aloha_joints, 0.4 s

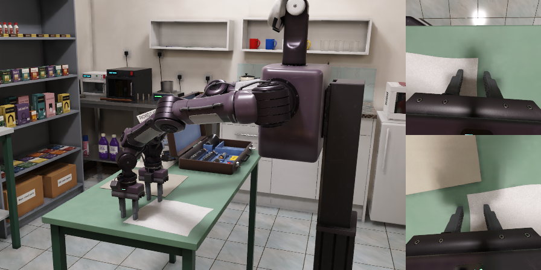R joints 84 4 -126 47 -59 21 52, 591 -104 16, -4 0 -100, -100 3 4, 40. L joints 82 -2 -127 39 -60 23 48, 596 79 16, -4 0 -100, 100 -4 -4, 40. Torso joints 799. Base. Camera -143 1285 650, 35 -91 -23, -93 -36 2
[1.437, -0.035, -2.223, 0.688, -1.049, 0.409, 0.830, 0.36, 1.466, 0.065, -2.206, 0.814, -1.027, 0.364, 0.910, 0.36, 0.799, 0.000, 0.000, 0.000]

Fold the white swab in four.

[1.413, -0.057, -2.232, 0.639, -1.045, 0.419, 0.816, 0.36, 1.443, 0.054, -2.204, 0.780, -1.025, 0.361, 0.895, 0.36, 0.799, 0.000, 0.000, 0.000]
